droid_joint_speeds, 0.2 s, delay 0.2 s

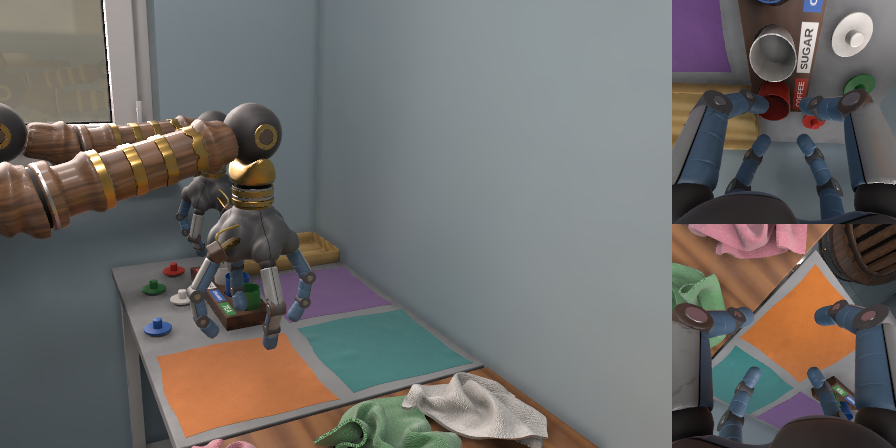R joints -17 11 0 91 0 -102 -81, 602 -79 939, 0 0 -100, -14 99 0, 110, tips 0 -65 179, 65 0 178, 0 65 178, -64 0 179. L joints 8 12 9 82 -15 -91 38, 602 452 883, -3 22 -97, -57 -81 -16, 62, tips 0 41 178, 41 0 178, 0 -41 178, -40 0 179. Torso joints 629. Base. Camera 447 -871 1341, 32 90 -30, 95 -33 3

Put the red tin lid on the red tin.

[0.00, 0.00, 0.00, 0.00, 0.00, 0.00, 0.00, 0.44, 0.000, 0.000, 0.000, 0.000, 0.000, 0.000, 0.000, 0.000, 0.000, 0.000, 0.000, 0.000, 0.03, -0.15, 0.06, 0.17, 0.05, 0.00, 0.09, 0.71, 0.000, 0.000, 0.000, 0.001, 0.000, 0.002, -0.001, -0.002, 0.005, 0.000, 0.000, 0.000, 0.000, 0.000, 0.000, 0.00]
